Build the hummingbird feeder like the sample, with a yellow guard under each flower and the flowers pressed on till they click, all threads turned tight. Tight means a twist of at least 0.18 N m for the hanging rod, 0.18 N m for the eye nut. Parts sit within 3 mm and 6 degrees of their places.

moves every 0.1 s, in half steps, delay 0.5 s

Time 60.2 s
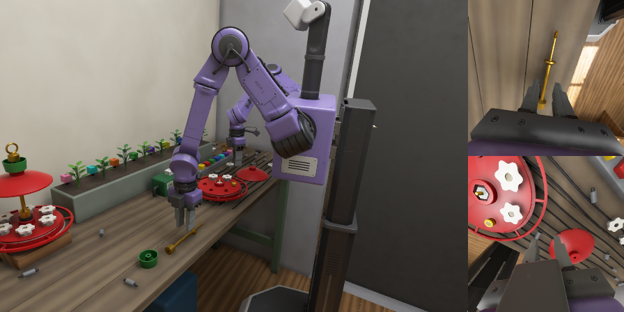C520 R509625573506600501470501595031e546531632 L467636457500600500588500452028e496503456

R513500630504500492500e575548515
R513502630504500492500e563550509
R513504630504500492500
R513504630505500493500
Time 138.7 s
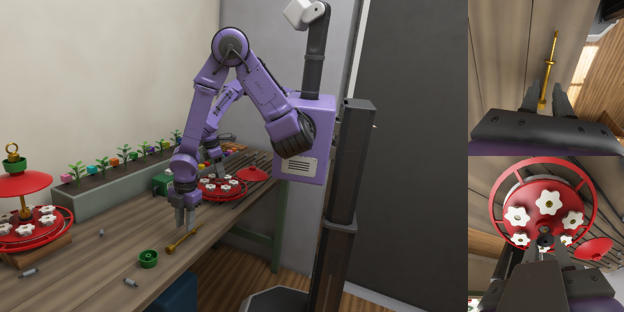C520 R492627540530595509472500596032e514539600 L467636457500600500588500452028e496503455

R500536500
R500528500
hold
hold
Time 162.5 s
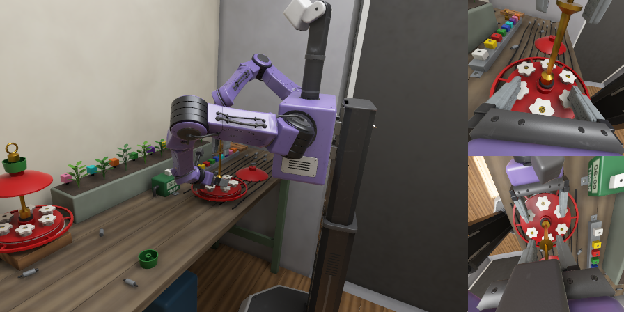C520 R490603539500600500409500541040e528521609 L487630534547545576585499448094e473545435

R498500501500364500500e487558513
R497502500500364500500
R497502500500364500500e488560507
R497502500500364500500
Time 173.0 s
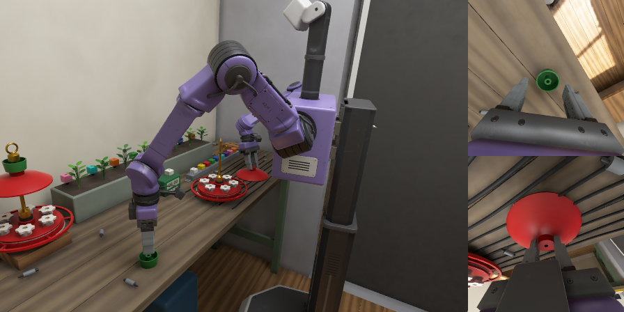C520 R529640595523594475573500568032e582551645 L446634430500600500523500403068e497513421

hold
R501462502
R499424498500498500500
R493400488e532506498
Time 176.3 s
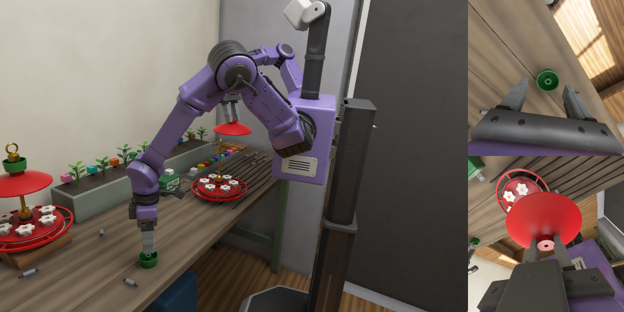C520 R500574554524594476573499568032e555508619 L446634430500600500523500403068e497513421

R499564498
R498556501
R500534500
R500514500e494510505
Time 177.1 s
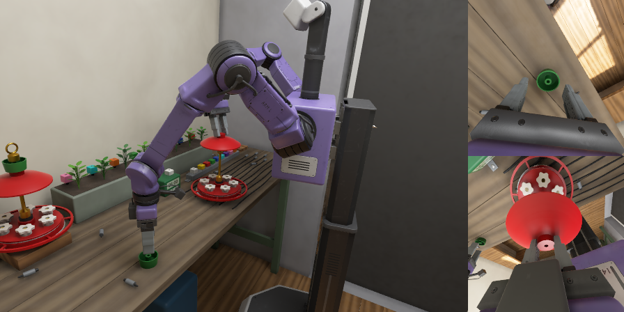C520 R490585538523594475573500568032e537508605 L446634431500600500523500403068e497513421

R501504502494500505500
R502506503490500510500
R504508505490500510500
R502508503
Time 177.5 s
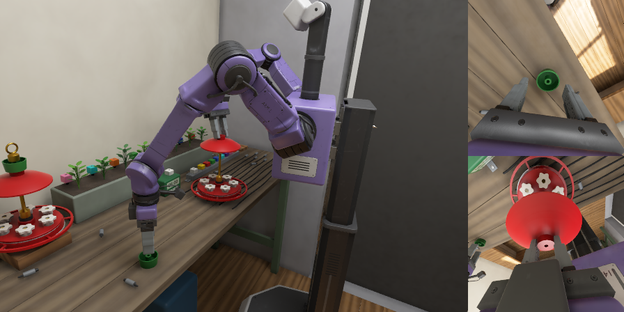C520 R490586538523594475573500568032e537510606 L446634430500600500523500403068e497513421

R501512502
R500516500
hold
hold
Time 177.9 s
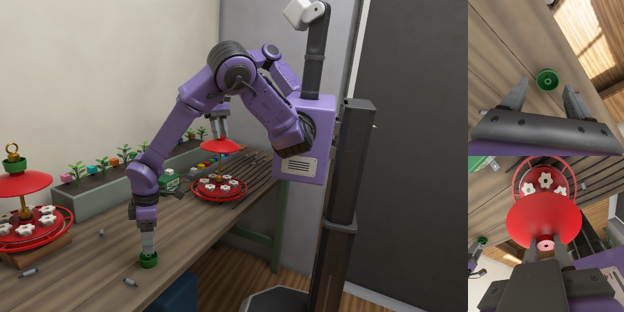C520 R491587538520594472573505568032e538510608 L446634430500600501523500403068e497513421

hold
hold
hold
R499506498505500493500
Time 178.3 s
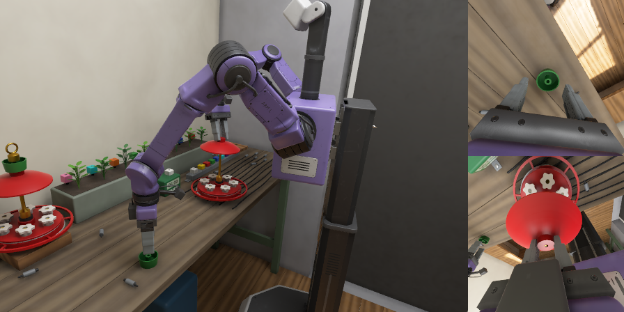C520 R491589538518594471573507568032e538511610 L446634430500600501523500403068e497513421

R498514497510500490500 L500504500
R499534498510500490500 L499532496
R499548498 L497562490
R500548500 L497568490
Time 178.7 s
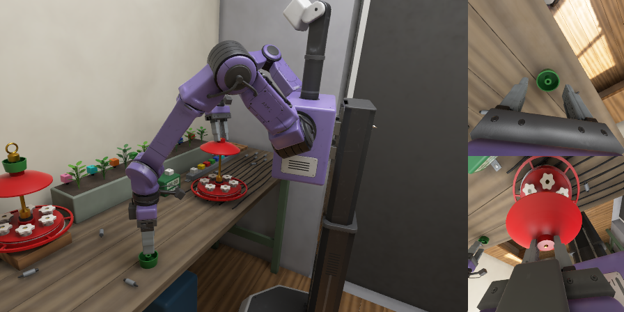C520 R491589538518594471573507568032e538511610 L446634430500600500523500403068e497513421

R498534501 L499550496
L500526500
R503504500500500500515 L503510500498500501482
hold
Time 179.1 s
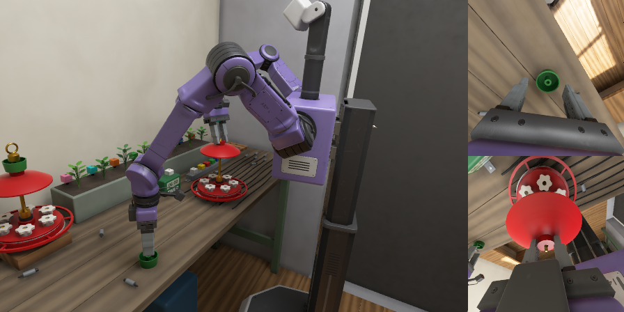C520 R490593538523594475573500568032e535511606 L446636430500600500523500403068e497514421

R500502500500500500500
L498500501500502500500
hold
hold
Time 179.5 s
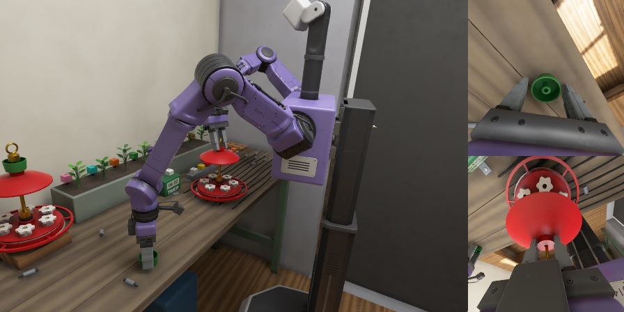C520 R490598538523594475573500568031e533513605 L446645429500600500523500403068e491520421

hold
hold
hold
R500462500e512492506 L500460500500498500500
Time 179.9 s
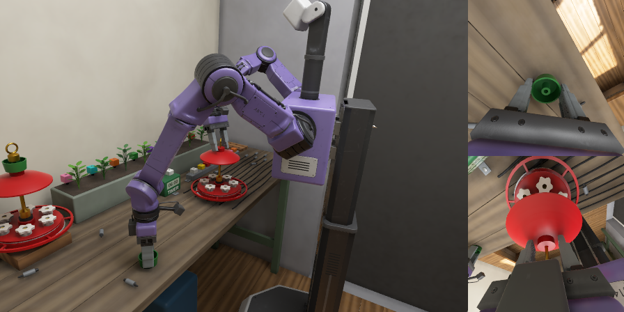C520 R490599538523594475573500568047e533513605 L446645429500600500523500403052e491520422

R500426500e525480506 L501426504
R502396499e534472504 L496414531
R505400506500498500497 L498432562500502500500
R504436538501488502500 L499446592500506500500
R499482577502476503500 L502450606499508498500e505464549
R499516612504464505500 L508448611499508498500e511464550
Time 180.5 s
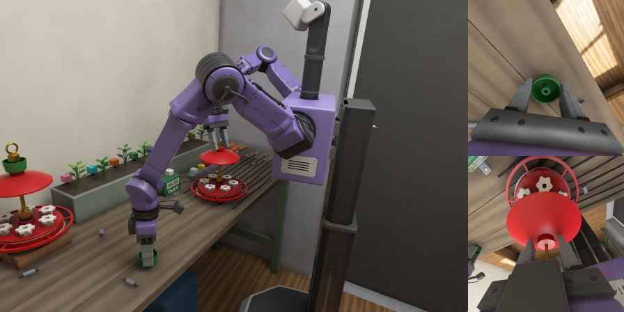C520 R490596538523594475573500568047e533513606 L445642429500600500523500403052e491519421

R503532630505456506500 L515444613500508500500
R508536636506454508500e529540566 L524442611502508499500
R508538636506452508500e532542567 L528442610502508499500
R504540634506452508500e533546565 L531444608502506499500
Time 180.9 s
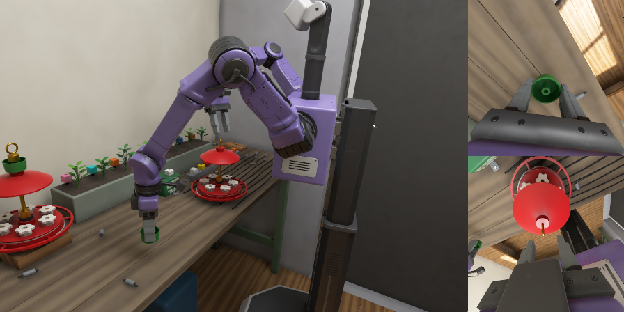C520 R491581541523594476571500571044e539508607 L445630440500600500521500402052e496511426

R504544634506452508500e535548561 L531444608502506499500
R502546636505452509500e540554560 L536444607502508499500
R504548634505452509500e544556557 L539442604500508500500
R503548633503452508500e546558553 L543442603501508502500
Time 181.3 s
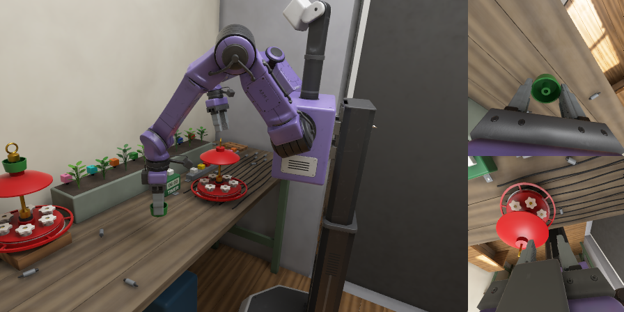C520 R491586563524596484551501586044e544513617 L448620460500600499517499401052e499504435

R503548630502454509500e545560548 L546442601500508500500
R501548631502454509500e549562546 L549442601502508499500
R501550631502452509500 L549442601502508499500
R501552631500452510500 L553444600502506499500
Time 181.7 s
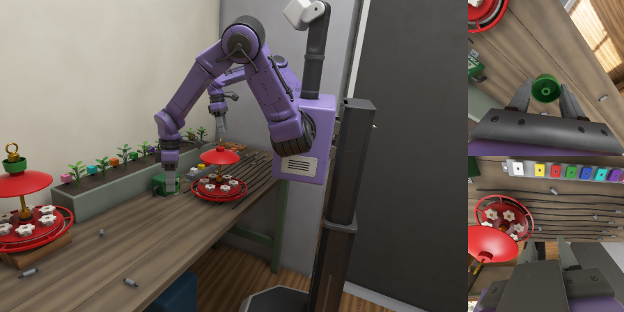C520 R492593586522597493524501597044e551521629 L454610478500600500512500401052e504498444

R500552630500452510500 L557444598502506499500
R502552628500452510500 L560444596502508499500e529490528
R500554627500452510500 L563444593502508499500e513496510
R500554627497452510500 L569444588502508499500e495502494
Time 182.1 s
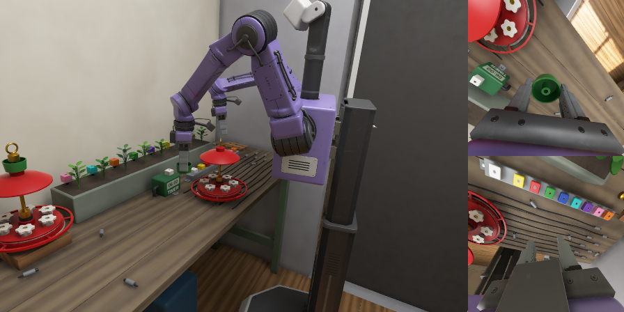C520 R492601609518598500496501600044e559532638 L462600496500600499508499400052e510494451

R499556625497452510500 L571446581502506499500e480508488
R499556625497454510500 L563454565502506499500e479508489
R501558624497454510500 L551466549502506499500e481508492
R501562624496452508500 L531480527e486506496
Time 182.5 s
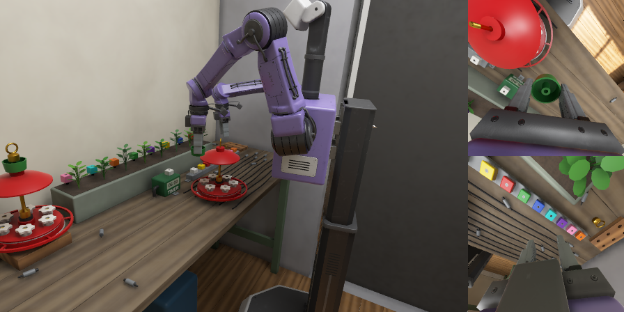C520 R493610632512599503467501595044e567542643 L472590513500600499503499400052e517491458

R500562617496452508500 Le492504496
R499554600496456508500
R498542575495456507500
R497524545498432504500 L500500500
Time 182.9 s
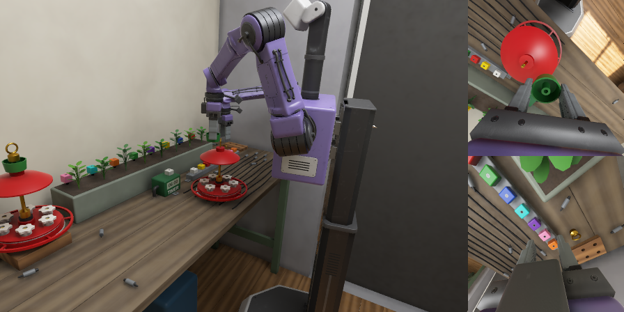C520 R493620654506600503442501582044e572549645 L484581527500600499499499400052e515492457

R498512520500402503500
R498502504501378502500
R499498498501372502500
R500498500501370502500e507512502
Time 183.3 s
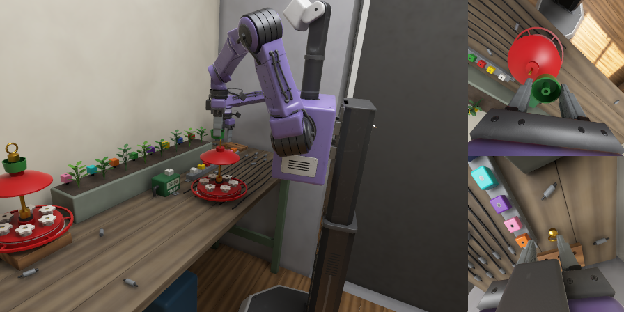C520 R494631673502600500422501563044e569554645 L487580529500600500498500400052e514492456

R500500500500378500500
R500502500500414500500
R500500500500456500500
hold
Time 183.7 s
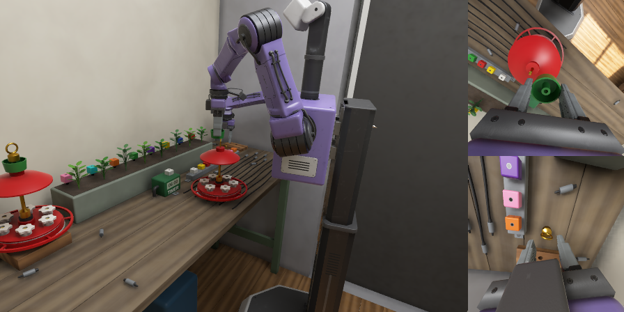C520 R493633677500600500400500509044e567555645 L487580529500600500498500400052e514492457

hold
hold
R500500500500500500500 L508502527e482506516
L518504552e477510536
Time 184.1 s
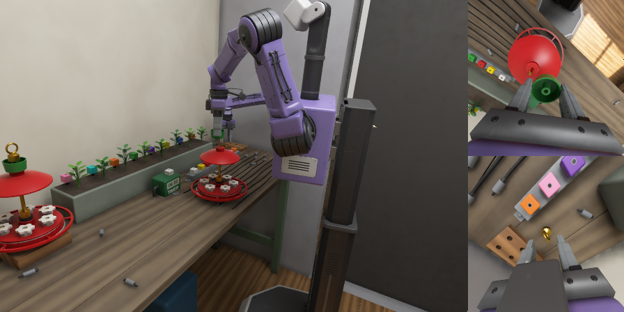C520 R493633677500600500415500447044e568557645 L487580529501600500498500400052e514492457

L520506558e479510542
L515508544e492506535
R500500500 L507512522e495504519
L503514508501500502500
L500520497
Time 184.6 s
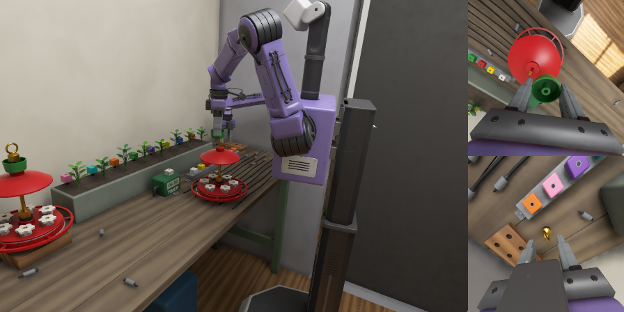C520 R493633677500600500417500445044e568557645 L487580530500600500498500400052e513493457

L500522497
L500518500
hold
hold
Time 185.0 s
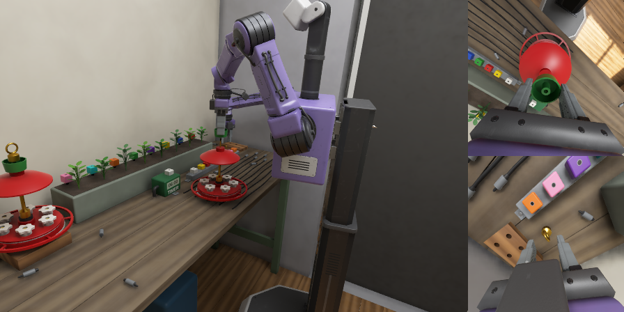C520 R493633677500600500417500445044e568557645 L490581539501600500498500400052e510494464

hold
hold
hold
L501502502493500501500
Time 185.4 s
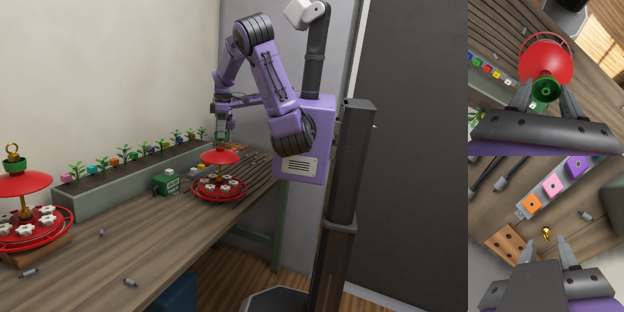C520 R493633677500600500417500445044e568557645 L490585538500600500498500400052e510494465

L501506504486500501500
L501510504
L500510503492500499500
L500512500
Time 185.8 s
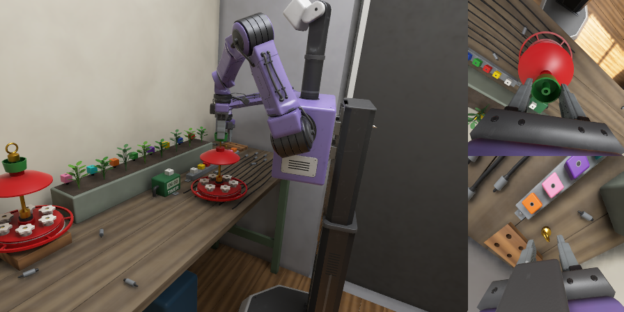C520 R493633677500600500417500445044e568557645 L490585538500600500498500400052e510494465

L500514500
L500512500
hold
hold
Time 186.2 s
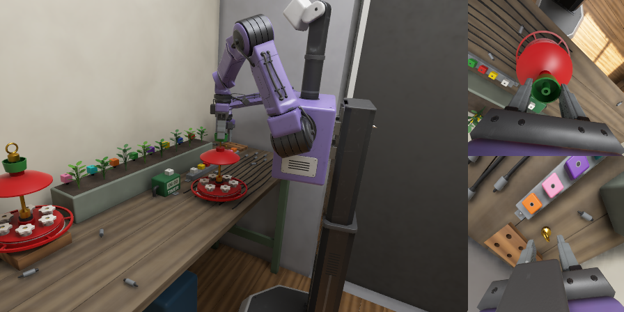C520 R493633677500600500417500445044e568557645 L490586539499600494498494400052e511495469

hold
hold
R500524500 L500506497508500501500
R500548500 L500510497516500500500
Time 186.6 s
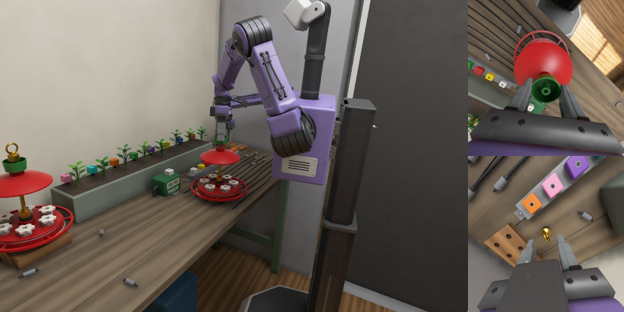C520 R493633677500600500417500445044e568557645 L490588539500600493498493400052e510496471

R500570500 L500516497
R498568501 L499516498
R498558501 L499518498
R500542503 L500516500
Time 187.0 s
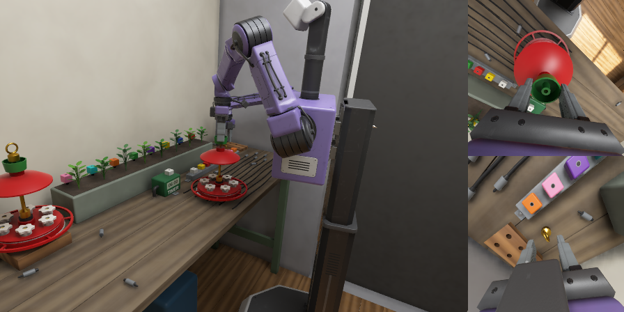C520 R493633677500600500417500445044e568557645 L490588539500600493498493400052e510496471

R500524500501500502500 L502512499
R500510500501500502474 L502506499502500499513
hold
R500500500500502500500
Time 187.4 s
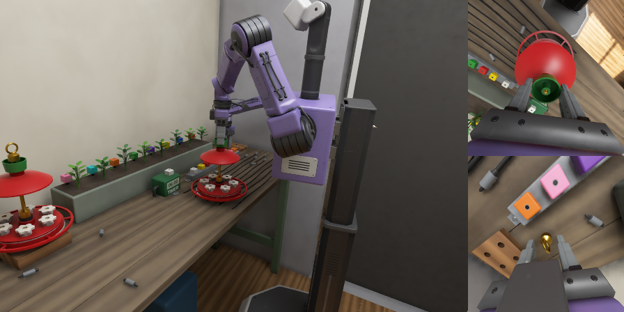C520 R493644677501600500417500445044e565559645 L490591538500600500498500400052e509495468

hold
hold
hold
hold
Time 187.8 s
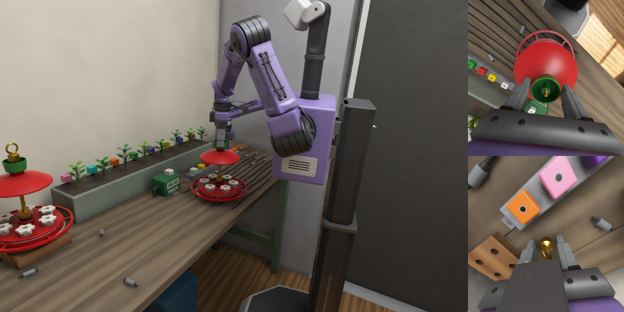C520 R493648677500600500417500445027e563561644 L490593539500600500498500400065e509496468

hold
R502462499 L500460500e505494483
R501426494500496500500e529484505 L494430499499500498529e508492471
R500408467500486500500 L473436501500500490500e480506475
R499420434500474500500 L446478499500502477500
R497432406500464500500 L420518502499502463500
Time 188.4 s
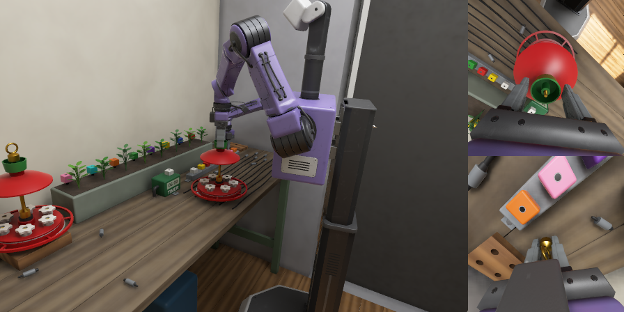C520 R493648677500600500416500445025e563561644 L490593539500600500498500400065e508496468

R495438390499456498500 L403538503498502456500
R496438381499452498500 L401548504499500453500
R498436377499452498500 L407552504500500454500
R499436376499452498500 L416560503500500454500
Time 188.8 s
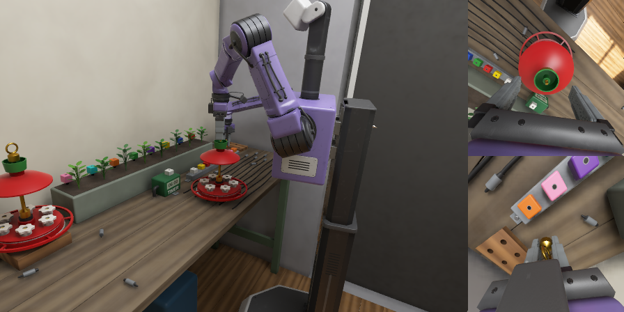C520 R493637674500600500419500442025e567559645 L488584539503600500498500400094e508495465

R498438374499452498500 L423570502500500454500
R498442374499450498500 L436584502499502453500
R497444373499450498500e483486498 L454592503499502453500
R498444374499452498500e475486497 L490598503497502454500
